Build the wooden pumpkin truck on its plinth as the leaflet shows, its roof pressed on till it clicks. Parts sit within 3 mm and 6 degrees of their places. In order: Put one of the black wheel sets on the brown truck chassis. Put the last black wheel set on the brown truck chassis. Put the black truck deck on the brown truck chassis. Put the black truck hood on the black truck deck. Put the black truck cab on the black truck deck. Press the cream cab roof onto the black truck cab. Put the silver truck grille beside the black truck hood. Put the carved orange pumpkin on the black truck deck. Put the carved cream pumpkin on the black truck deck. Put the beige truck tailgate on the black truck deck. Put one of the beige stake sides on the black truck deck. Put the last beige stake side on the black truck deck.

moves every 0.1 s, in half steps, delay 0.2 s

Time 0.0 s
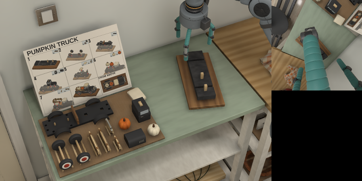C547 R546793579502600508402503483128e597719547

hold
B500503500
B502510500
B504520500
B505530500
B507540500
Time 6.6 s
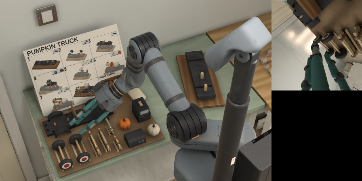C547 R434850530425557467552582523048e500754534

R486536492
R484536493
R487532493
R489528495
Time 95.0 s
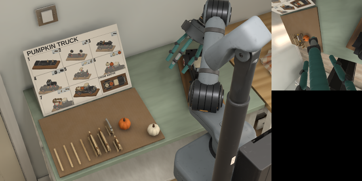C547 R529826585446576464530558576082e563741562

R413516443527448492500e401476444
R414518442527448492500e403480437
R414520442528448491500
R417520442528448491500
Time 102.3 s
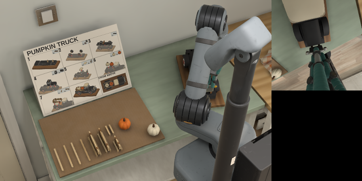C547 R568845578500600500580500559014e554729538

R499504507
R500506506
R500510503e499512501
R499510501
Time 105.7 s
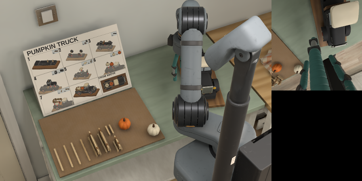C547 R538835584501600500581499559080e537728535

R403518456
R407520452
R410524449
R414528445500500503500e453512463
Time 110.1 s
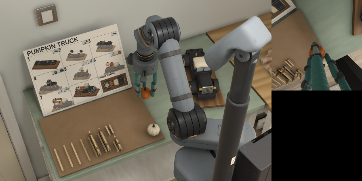C547 R501846569499600499580501560048e516733528

R575462569
R576464571
R576466574
R576470574
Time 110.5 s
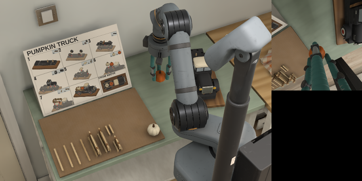C547 R519836586500600500580500559048e526731535

R578474575
R576476574
R578480575e549528553
R578484575
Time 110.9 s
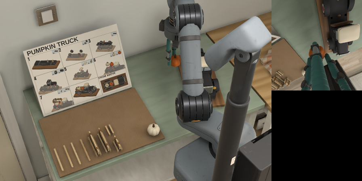C547 R533830600500600499580500559048e537732546

R576494574
R572508570
R562534560
R549556547
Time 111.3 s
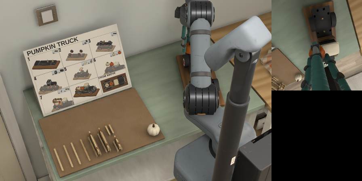C547 R552827618500600499580500559048e548739559

R532572533
R517576522
R507566513
R503550506
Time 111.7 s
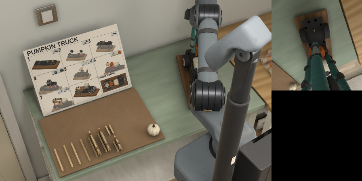C547 R561839627500600499580501559048e557750570

R500528500
hold
hold
hold
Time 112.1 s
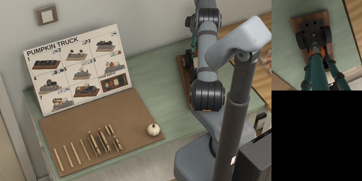C547 R562848628500600500580500559048e557756572

hold
R501502496
R501506493
R503508491499502499500
R503508491
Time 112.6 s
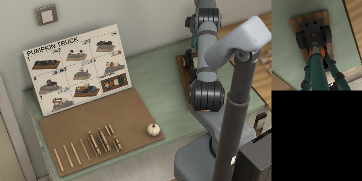C547 R562848628500600500580500559048e557756572

R503508494
R501508496
R500510497
R501512499
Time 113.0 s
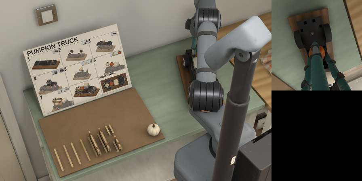C547 R563850627501600499581500559048e557756571

R500512500
R500510500
R500510500
R500510500
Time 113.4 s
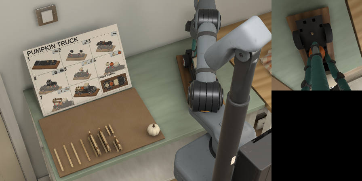C547 R563852626501600499581500559048e557757572

R500510500
R500510500
hold
R500502500
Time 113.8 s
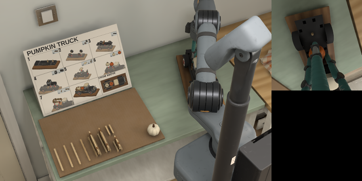C547 R563855626501600499581500559048e557758572

hold
hold
R500500500500500500510
R500496500
hold
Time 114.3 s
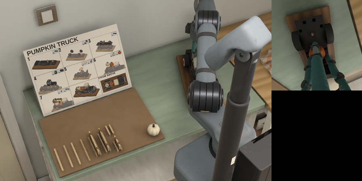C547 R563855626501600499581500559049e557759572

R500494500
R500480500
R500464500
R500450500e497482489
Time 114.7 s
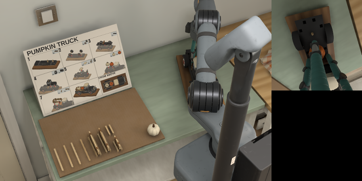C547 R563854626500600499581500559059e557758572

R499442499e497478489
R497426497
R494414492500498500500
R485414475500492503500
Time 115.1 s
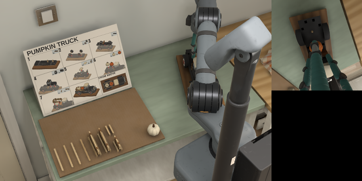C547 R563844626500600500581500559059e556754570

R472424454499488504500
R456452433500482506500
R443484417502476507500
R439508410502474507500
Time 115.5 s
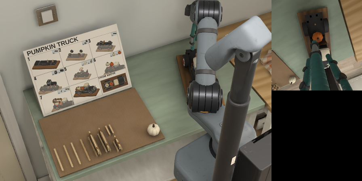C547 R560827621499600500578501563059e555741563

R439518410500474508500
R441524412500476508500
R439528416500476508500
R436532419500474508500
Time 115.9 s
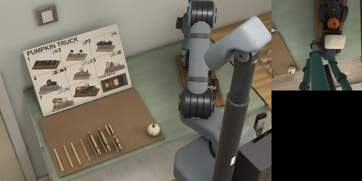C547 R547826603493600502565503576059e547730547

R432538423500474508500
R431544430500476508500
R430548435500476506500
R434548433502476507500e469510478
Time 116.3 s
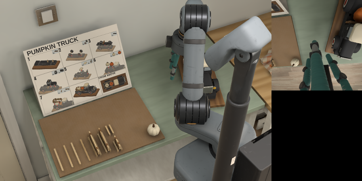C547 R532835583485599502547506588059e541725536

R442546427502478507500e471512472
R456538422502480507500
R466534417502482507500
R476530418500484506500
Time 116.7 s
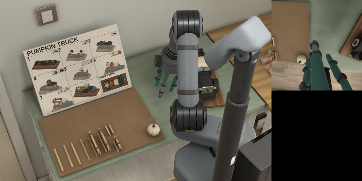C547 R518845568480598500531506595059e534727530

R483526417500486506500
R486524417501486504500
R486524420500488503500
R488528444499492501500
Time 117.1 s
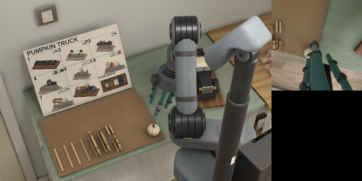C547 R514851550476597499520506598059e532727524

R492532470499494501500
R497524492
hold
hold
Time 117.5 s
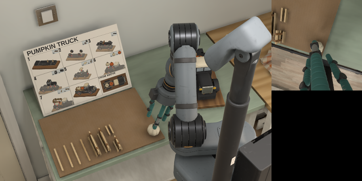C547 R511857540474597497514507599059e531730519

hold
R497514497500502500506
R494528497
R494536497501500499500
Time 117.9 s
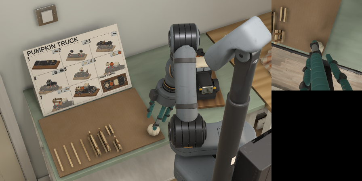C547 R511858540474597497514507599059e531731520

R493536499
R496534499
R497528500
R497516500
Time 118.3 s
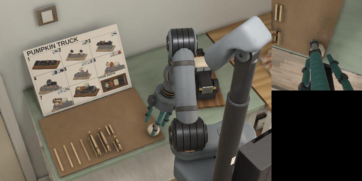C547 R510865539475597497514506599065e530737521

hold
R500500500
hold
R501500501500500500470
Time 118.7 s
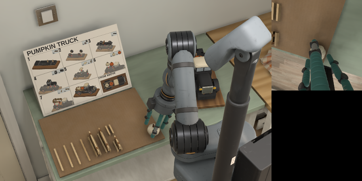C547 R510869539475597498514506599065e529741522

R500504503
R499506501
hold
hold
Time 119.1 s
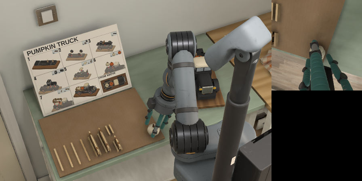C547 R510869540475597498515506599058e529741522

hold
R501498501
R501482501
R500462506
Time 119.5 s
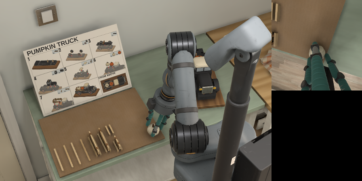C547 R510869539475597498514506599049e529742522

R503452531500506500500
R505454561499512501500
R510456588499516501500
R513456602499518501500
